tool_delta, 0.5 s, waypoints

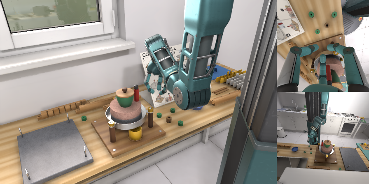R 78 481 855, -1 100 -1, -32 -1 -95, 29, tips 0 -23 151, 20 11 151, -19 11 151. Base. Camera 633, -1 50 87, 100 2 0

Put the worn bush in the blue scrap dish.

R560491618501500524506t500497502i502502502m497502502 B500500500
